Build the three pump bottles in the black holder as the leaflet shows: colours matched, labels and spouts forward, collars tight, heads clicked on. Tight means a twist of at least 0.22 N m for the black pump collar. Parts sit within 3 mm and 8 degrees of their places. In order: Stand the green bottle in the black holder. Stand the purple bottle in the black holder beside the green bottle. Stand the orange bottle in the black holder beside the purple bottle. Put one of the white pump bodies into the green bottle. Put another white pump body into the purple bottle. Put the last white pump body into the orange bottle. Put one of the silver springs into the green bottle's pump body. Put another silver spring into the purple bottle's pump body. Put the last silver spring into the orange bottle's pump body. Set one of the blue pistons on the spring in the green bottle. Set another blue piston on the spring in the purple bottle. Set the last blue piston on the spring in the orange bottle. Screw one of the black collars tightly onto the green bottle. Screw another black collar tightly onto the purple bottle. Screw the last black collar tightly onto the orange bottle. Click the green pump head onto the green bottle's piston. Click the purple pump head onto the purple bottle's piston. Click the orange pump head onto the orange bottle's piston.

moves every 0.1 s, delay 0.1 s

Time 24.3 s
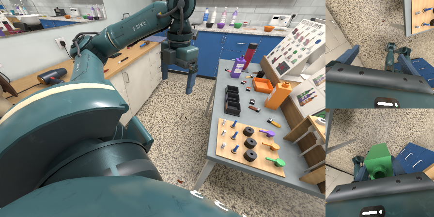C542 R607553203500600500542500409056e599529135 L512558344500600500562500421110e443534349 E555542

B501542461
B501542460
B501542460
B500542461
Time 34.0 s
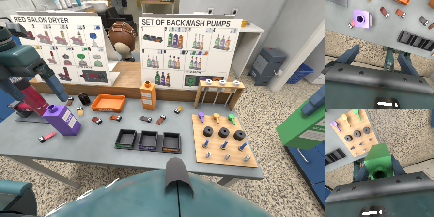C546 R589552295500600500596500474056e633527243 L420557313500600500600500496110e370532265 E505546

R471506505500499500500 L489509508500475500500
R458508507500498500500 L485512511500469500500
R450509508500498500500 L484513511500467500500
R447510508500498500500e481481540 L485512511500466500500
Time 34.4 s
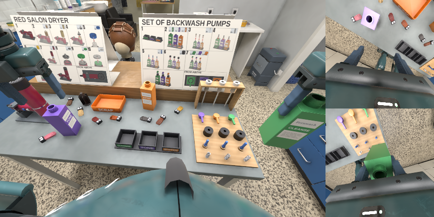C546 R576554297500600500597500475056e631524250 L415560317500600500595500532084e370533264 E505546

R446511508500498501500 L485513511500466500500
R446511508500498501500 L485512511500465500500
R447511509501498501500 L484512511500465500500
R446511510501498500500e464485541 L484512511501466500500
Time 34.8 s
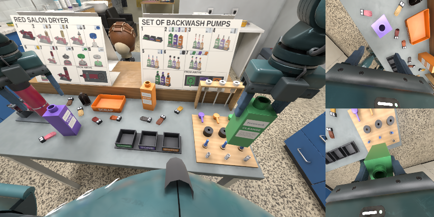C546 R553559301500600499598499478056e622517268 L409566321500600500567500574084e369535262 E505546

R446511509500498500500 L485513511501466500500
R446510509500498500500 L485513511500466500500
R446510509501498501500 L485512511500467500500
R446511510501498501500e453495530 L487510510500471500500
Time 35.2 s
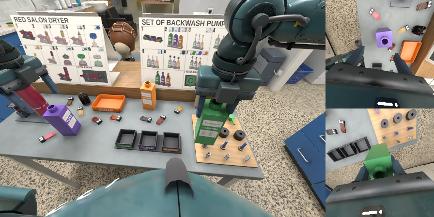C546 R530564304501600499598499481056e604512286 L402571326500600499522501598084e369536262 E505546

R446511510501498501500e451496526 L490508507500476500500
R447510510501498501500 L494505504500486500500
R447510509501498501500
R446511509500498500500
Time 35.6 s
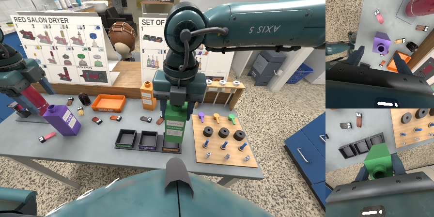C546 R507568308500600500599500484056e584511298 L399574329500600499493501600084e369536262 E505546

R446511510500498500500
R446511510501498501500
R446510510501498501500e447505503
R448510510501498500500
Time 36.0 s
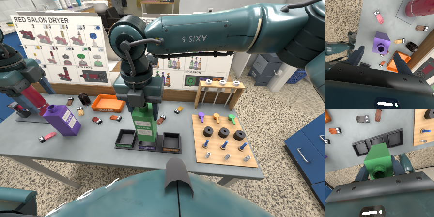C546 R484573312500600499599500487056e561514303 L399574329500600500493500600084e369536262 E505546

R452509510501498500500
R464509507
R477509505501499501500
R489509504
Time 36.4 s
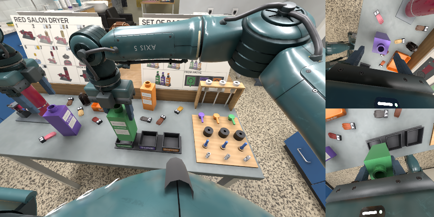C546 R466577315501600499599499489056e540518303 L399574329500600500494500600084e369536262 E505546

R496508502
R499505501
hold
hold
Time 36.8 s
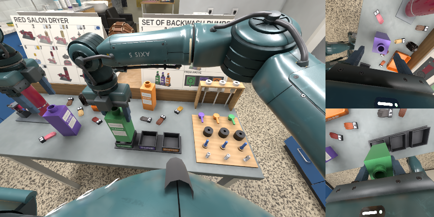C546 R464580316500600500599500490056e537520302 L399574329500600500494500600084e369536262 E505546

hold
R498504502
R496509504
R496513503
R497514502
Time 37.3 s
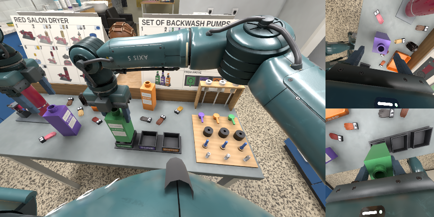C546 R463583317500600500599500489056e536521302 L399574329500600500494500600084e369536262 E505546

R499515501
R500516501
R500513500
R500509500
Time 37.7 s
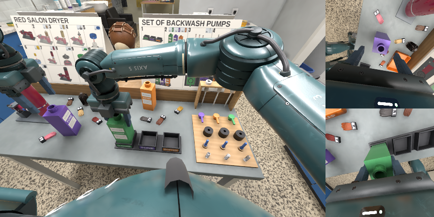C546 R463590317500600500599500489056e535525303 L399574329500600500494500600084e369536262 E505546

R500507500
R500506500
hold
R500502500
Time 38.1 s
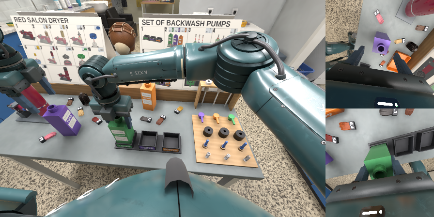C546 R463592317500600500599500489056e535526303 L399574329500600500494500600084e369536262 E505546

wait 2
L499510502500501500500
L498519504
L498524503500501500500
L499524502
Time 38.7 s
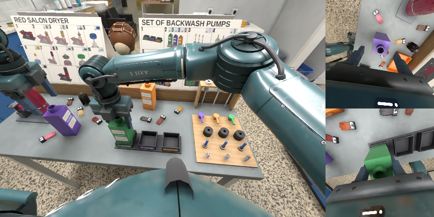C546 R463592317500600500599500489056e535527303 L398578329500600500495500600084e369537262 E505546

L499525501
L500524501
L500523500
L500521500
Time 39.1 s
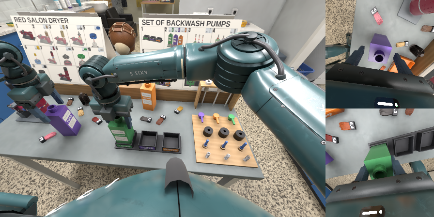C546 R463592317500600500599500489056e535527303 L398589330500600500495500600084e369538261 E505546

L499515500
R500502500500500500521 L500508501501500500461
L500503500
L500501500500500500500
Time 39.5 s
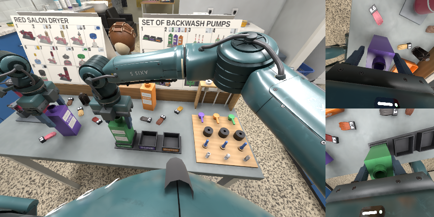C546 R463592317500600500599500489062e535527303 L398595330500600500495500600080e369539261 E505546

hold
hold
hold
R500497500 L500497500
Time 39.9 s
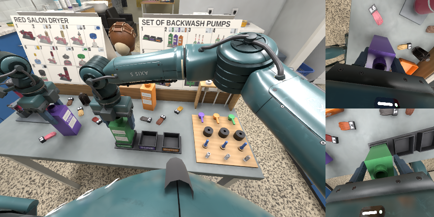C546 R463593317500600500599500489077e535527303 L398596330500600500495500600056e369539261 E505546

R500486500 L500486500
R500473500 L500473500
R502463499 L500461499500501500500
R508460498 L500455500500503500500
